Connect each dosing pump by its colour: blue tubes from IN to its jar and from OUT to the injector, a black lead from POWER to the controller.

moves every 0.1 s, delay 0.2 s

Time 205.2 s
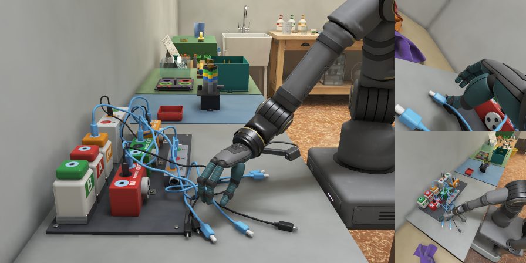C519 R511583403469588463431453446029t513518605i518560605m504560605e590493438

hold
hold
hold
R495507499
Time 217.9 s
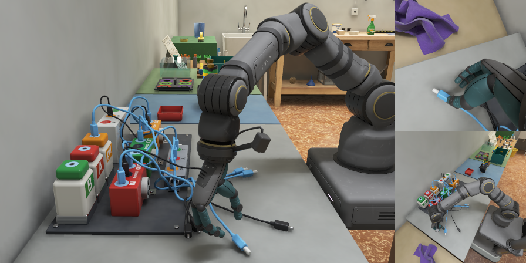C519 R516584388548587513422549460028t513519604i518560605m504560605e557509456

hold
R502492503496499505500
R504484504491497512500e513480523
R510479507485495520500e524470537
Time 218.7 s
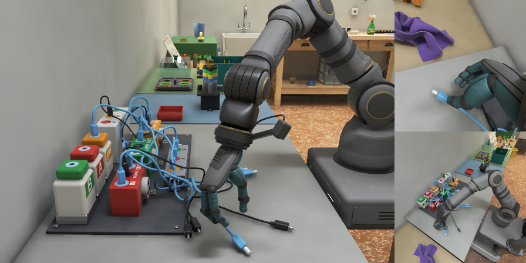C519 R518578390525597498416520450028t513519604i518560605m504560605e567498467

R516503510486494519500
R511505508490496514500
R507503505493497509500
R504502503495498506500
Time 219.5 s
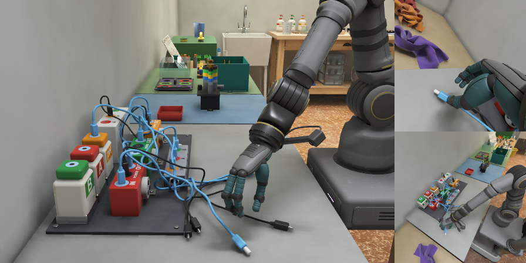C519 R524579393497597478420484442028t513519604i518560605m504560605e589487460

R496513503495499507500e497503485
R495512504
R496508503498500504500
hold
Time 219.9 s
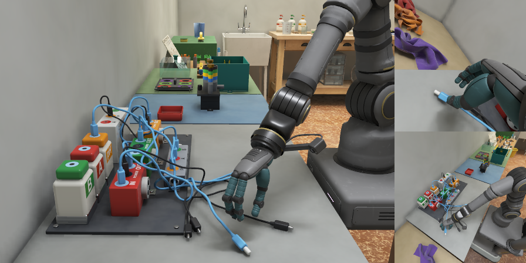C519 R523582393491596473422476442028t513519604i518560605m504560605e589488456

hold
hold
hold
R499495501496498499500
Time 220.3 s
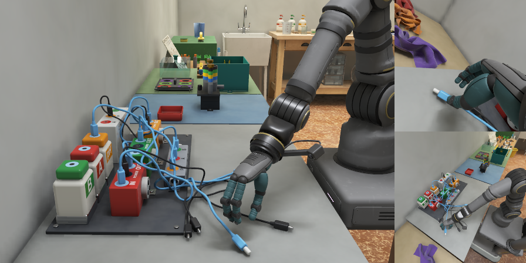C519 R523583393489595472423474442028t513519604i518560605m504560605e589488455

R498491501492497498500
R497489501489497494500
R496490500488498490500
R494492499489498486500
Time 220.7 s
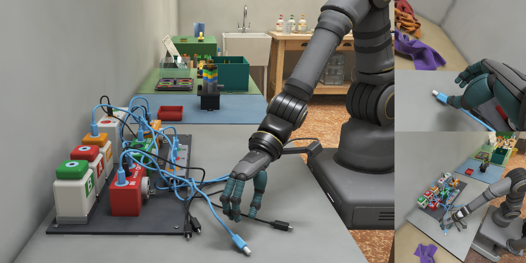C519 R523581393492594466423472442028t513519604i518560605m504560605e589488456

R493494498490497484500
R492495496493495484500
R492496496495494483500
R491497496499493483500
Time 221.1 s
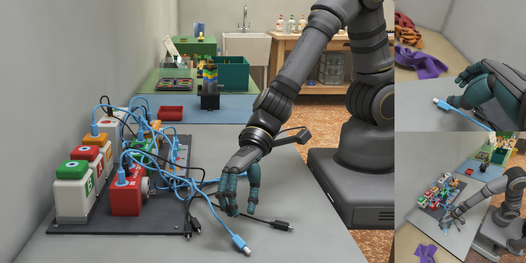C519 R521579392507590456421478443028t513519604i518560605m504560605e585489458

R490498495502493483500
R490499495505494484500
R490500494508494484500
R491501494512495484500
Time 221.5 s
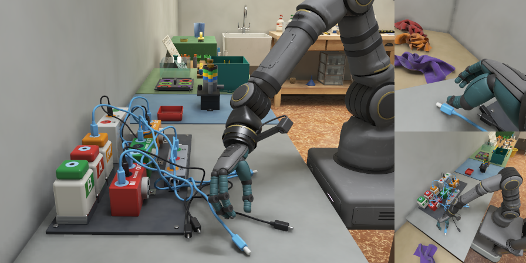C519 R519578390526587457423491437028t513519604i518560605m504560605e579492458

R491502494517496485500
R492503494522498486500
R493504495526500488500
R494506496531503491500
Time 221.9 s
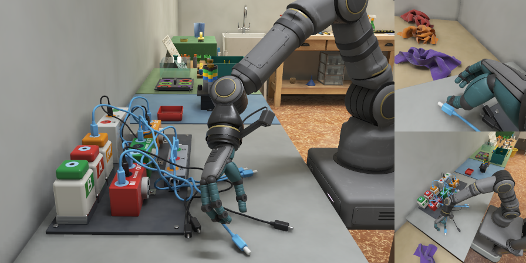C519 R517578388542586472427514433028t513519604i518560605m504560605e574495452

R496508498535505493500
R499511501534508497500
R501514504529510500500
R502511504520509502500
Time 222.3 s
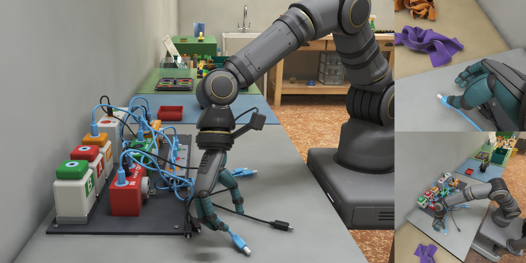C519 R516581388550587500428542445028t513519604i518560605m504560605e573500441

hold
hold
hold
hold
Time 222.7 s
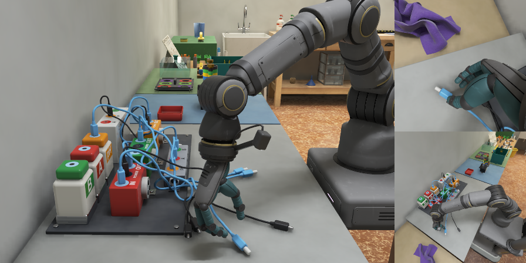C519 R516584389549587511423549459028t513519604i518560605m504560605e574502436

hold
R502509505499501499500t500503500i500497500m500497500
R504518509t500505499i500497499m500498499
R506523512t501513497i500492498m500496499
R506521511499501499500t500502500i500498500m500499500
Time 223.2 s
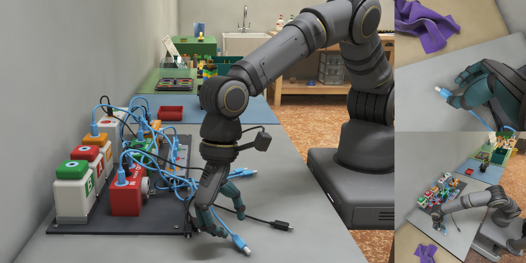C519 R517585389549586511423549459026t513520604i518559605m504559605e574502436

R506516509t501509498i500494499m500497499
R505512507t500495502i500502501m500500501
Rt500496501
hold
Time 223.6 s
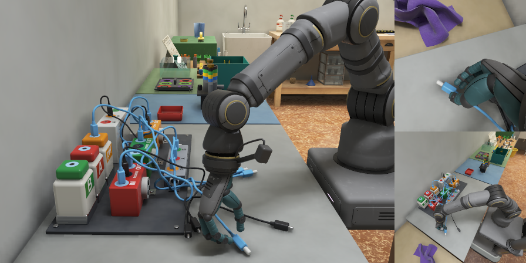C519 R519592392550586510423549459014t513528603i518553604m504556604e574502437

R500501502
hold
hold
Rt500505500i500496500m500494500
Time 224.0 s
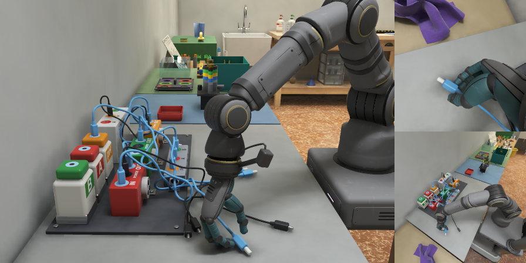C519 R519593393550586510423549459021t513523604i518556605m504557606e574502437

hold
Ri500495500m500494499
Rt500504500i500495500m500494499
Rt500504500i500497500m500495500
Rt500499500i500501500m500495500
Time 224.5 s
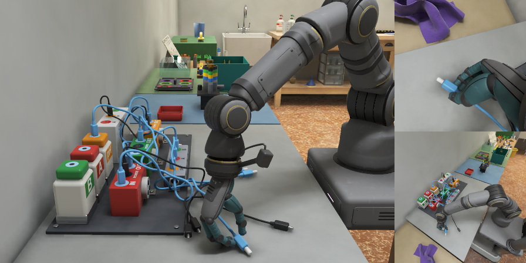C519 R519593393550586510423549459012t513527604i518552605m504551605e574502437

Rm500497500
Rt500507498i500494498m500498499
Rt501514496i499490497m500497498
Rt501518494i499488496m500496497
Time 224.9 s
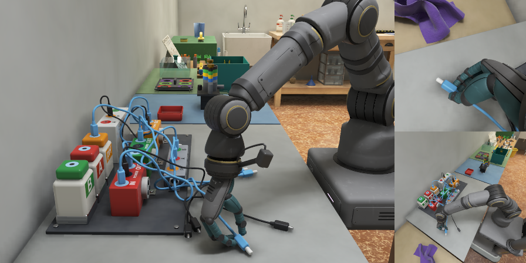C519 R519593393550586510423549459011t513526605i518552606m504546606e574502437

R499495500
R497486499
R491472500501498503500m500496498
R483457503504495508500
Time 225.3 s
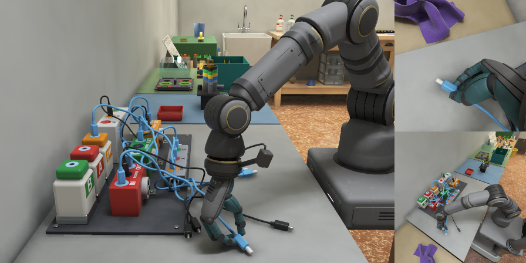C519 R519592393550586510423549459007t512529604i517550605m504547605e574502437

R473447509508490516500
R464441516512486523500
R455441523515483527500
R447444528516482528500
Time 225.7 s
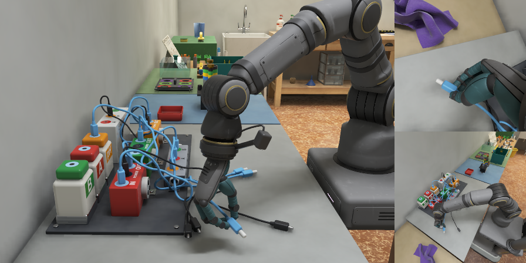C519 R513580394541590517421544457007t512529604i517550605m503547605e577499438

R441449532516482528500
R437455536515483527500
R435461539515484527500
R433466541515484527500
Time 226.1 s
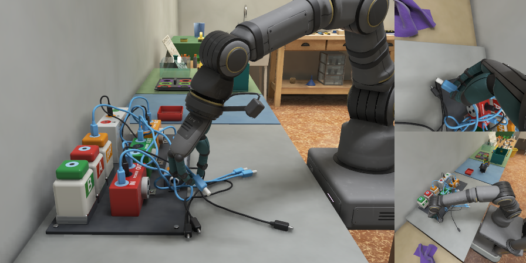C519 R496564403508593536420528447007t512529604i517550605m503547605e578497440

R432472541515483527500
R431476543515482528500
R432481543516481529500
R434487542517480532500
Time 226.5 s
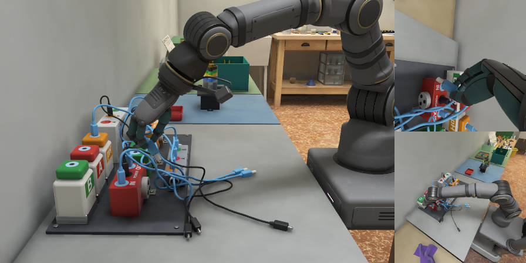C519 R474553415475584549424514437007t512529604i517550605m503547605e575499442

R442495538518480533500
R452502532517480532500
R466510523515481528500
R478517515512484523500e494520474
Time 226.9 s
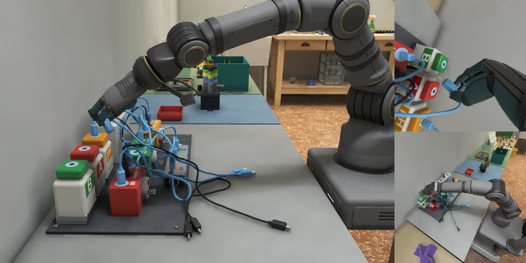C519 R453549428441560553435504424007t513529604i517550605m503547605e570501442

R487516509509489516500
R493510505
hold
R499502502501499502500
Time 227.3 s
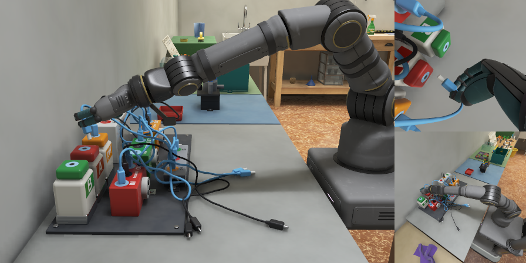C519 R445552432421538549448500415007t513529604i517550605m503546605e569507436

hold
hold
hold
hold
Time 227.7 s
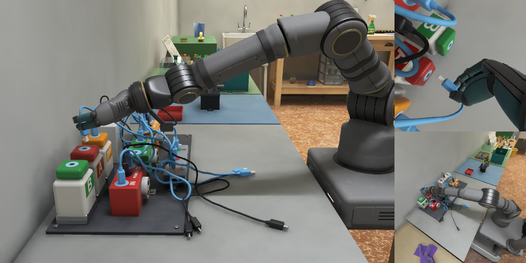C519 R445553433419535548449500414007t513529604i517550605m503546604e569507435

R500503501504500503500
R499506501508500506500
R499508501512500508500
R499508501513500509500
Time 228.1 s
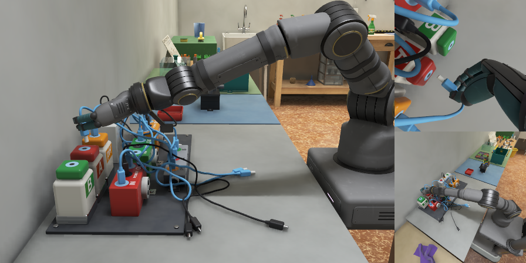C519 R444554433419531549449501414007t513529604i517550605m503546604e569509432

R499508501510500507500
R499508501
R499509501503500502500
R499510501
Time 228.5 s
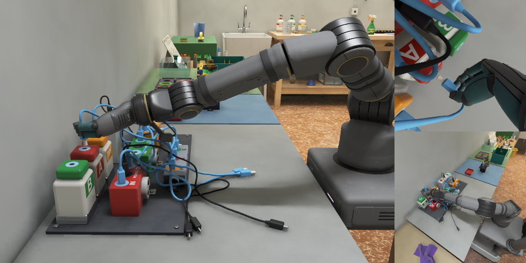C519 R444556433417519552449507415007t513529604i517550605m503546604e569516425

R500508501
R501505501
hold
hold
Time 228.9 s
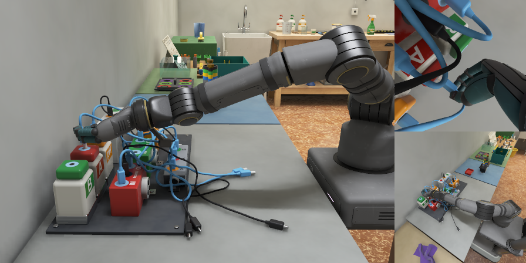C519 R444558433416518552449508415007t512529604i517550605m503546605e569518423

R500504502
R500504502
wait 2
R499497502
R499491502
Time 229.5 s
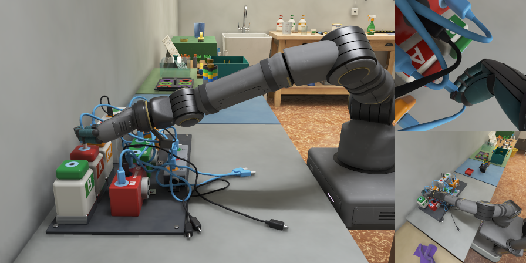C519 R444558433416517552449508415007t512529604i517550605m503547604e569518423

R498490502
R497492502
R498498502
R498503501
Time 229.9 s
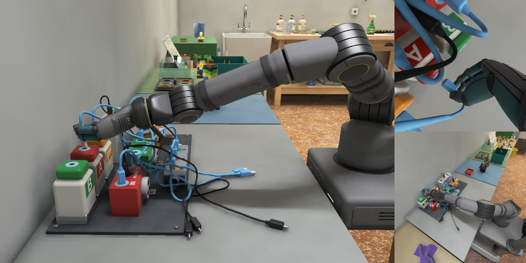C519 R444556433417518552449508415007t513529604i517550605m503547604e570517424

R499507501
R499509501
R500508501
R501506501
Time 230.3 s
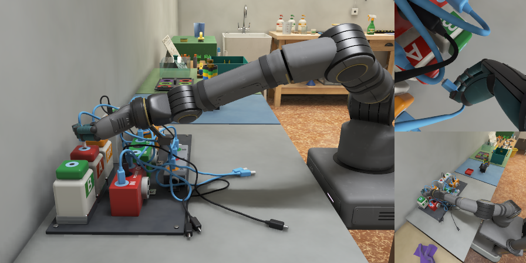C519 R443558433417518552449508415007t513529604i517550605m503547604e569518424

hold
hold
hold
hold
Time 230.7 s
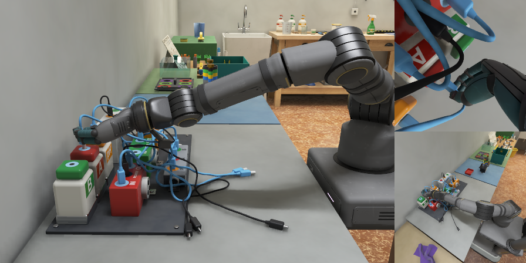C519 R444559433416518552449508415007t512529604i517550605m503546604e569519423

R500496502
R500491501
R504491498
R509494496
R509498502
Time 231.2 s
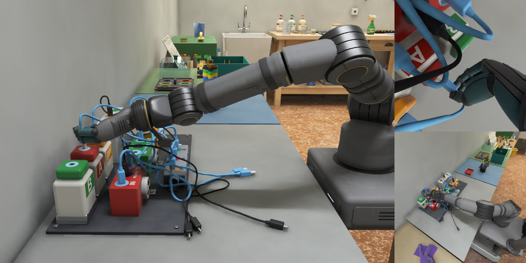C519 R444557433417518552449508415007t513529604i517550605m503546604e569517424

R504499511
R494500515
R486500512
R483500502
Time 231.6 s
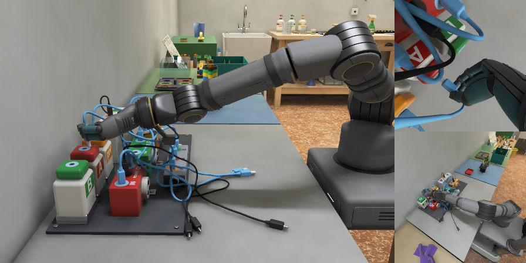C519 R446557434417518552449508415007t513529604i517550605m503546604e570516424

R485500492
R494500485
R504499484
R513499490
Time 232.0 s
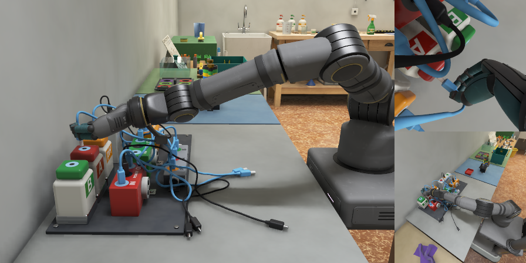C519 R441557433417518552448508415007t513529604i517550605m503546604e567518425

R517499499
R509499506
R499499510
R494500508
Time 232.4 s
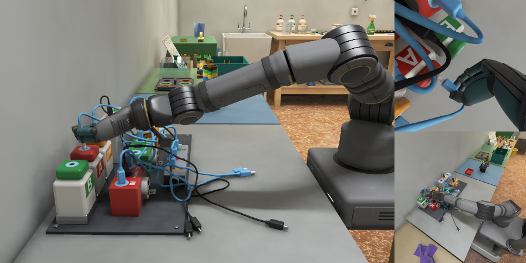C519 R445557431417518552449508415007t513529604i517550605m503546604e571517423

hold
hold
hold
hold
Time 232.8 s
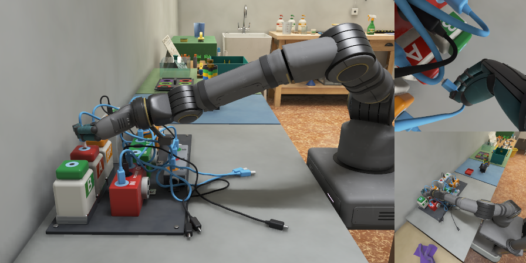C519 R444557433417518552449508415007t513529604i517550605m503546604e569517424

R501500501499500501500
R503501501498500502500
R503505501498500502500
R502507501
R501507502499500501500
R501506501
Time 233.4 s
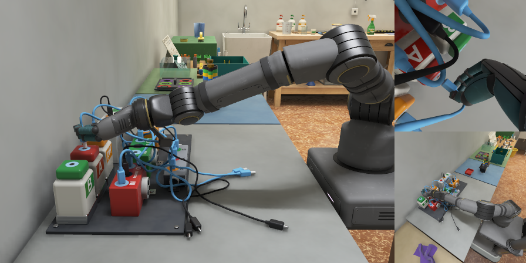C519 R444558433416518552448506414007t513529604i517550605m503546604e570518423

R501505501
hold
hold
hold
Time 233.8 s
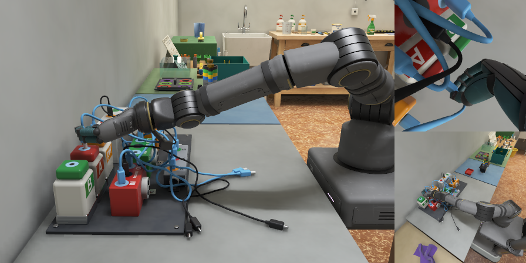C519 R445558433416517551448504414007t512529604i517550605m503547604e570519422

hold
R499499501500500501500
R499494501500500502500
R499495501
R499499501
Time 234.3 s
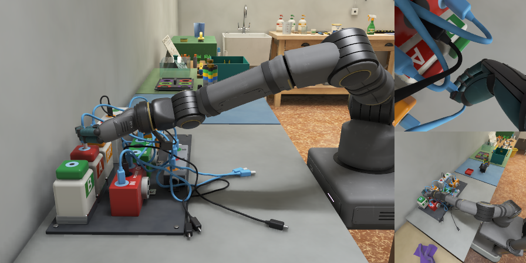C519 R445558433416516551448504414007t512529604i517550605m503547604e570519422

R499505502
R498509501
R499508501
R501507501
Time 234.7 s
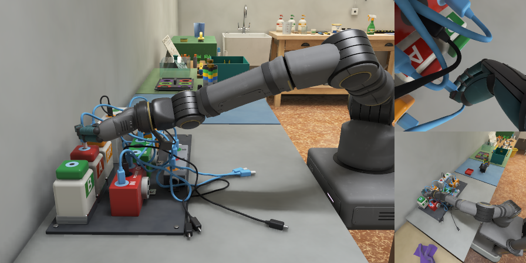C519 R444558433416515551448503414007t512529604i517550605m503547604e570520422

hold
hold
hold
hold
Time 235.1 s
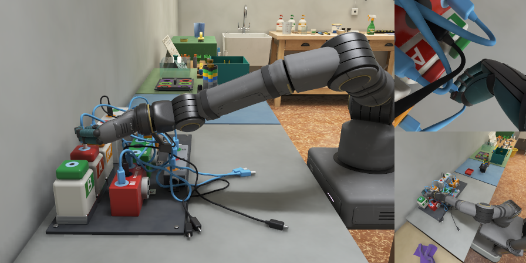C519 R445559433415514551449503414007t510529604i517550605m503547605e570521421

R499498502
R499492502
R498492502
R497494502
R498499502
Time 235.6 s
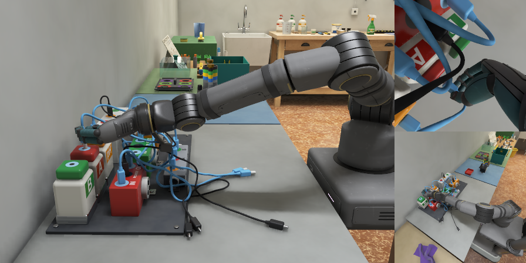C519 R444558433416515552448503414007t512529604i517550605m503547605e570520422

R498503502
R499507501
R499509501
R500508501
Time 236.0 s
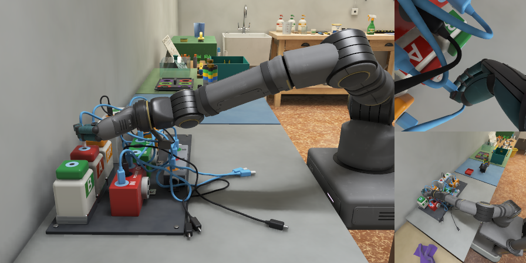C519 R444557433416515551448503414007t512529604i517550605m503547605e569520422

R501505501
hold
hold
R500503502
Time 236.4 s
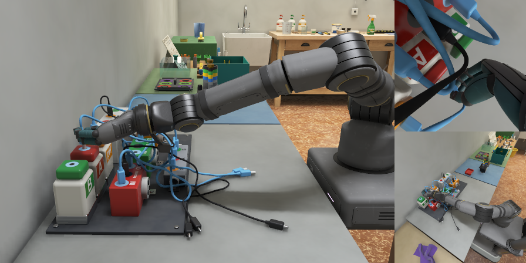C519 R444559433416515551448503414007t511529604i517550605m503547605e569521421

hold
hold
R500507501t504522491i500484494m500494497
R500510501t504526489i499481493m501492497
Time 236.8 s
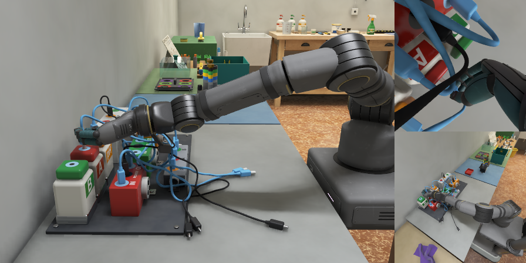C519 R444559433415515551449503414007t511529604i517550605m503547605e569521421

R500515502t504526488i499481492
R500518504
R500519504m500492496
R500521505
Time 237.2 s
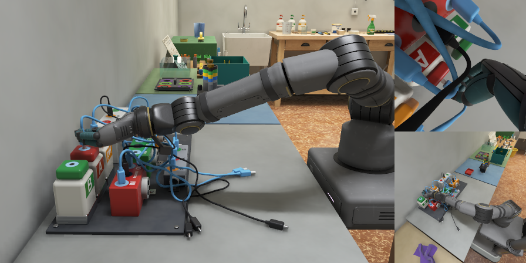C519 R444561433415514551449503414006t510529604i513550605m504546605e569523421

R501521504
R501517503
R501515503
hold
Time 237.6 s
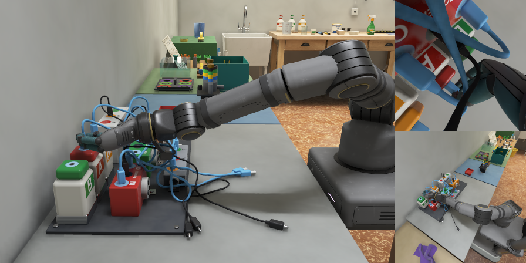C519 R445563433415513551449502414006t508530603i513551606m502547605e569524420

R498501501500500500500
hold
hold
hold
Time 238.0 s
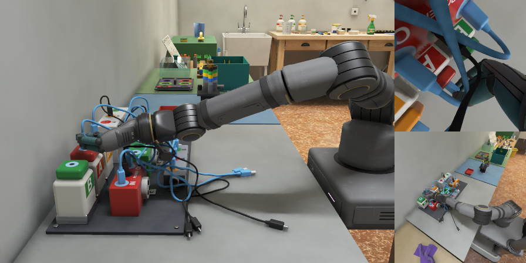C519 R445563433415513551449502414006t508530603i513551606m502547605e569525420

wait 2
R497503501500501498500
R496502501500501496500
R496500501
R497498501
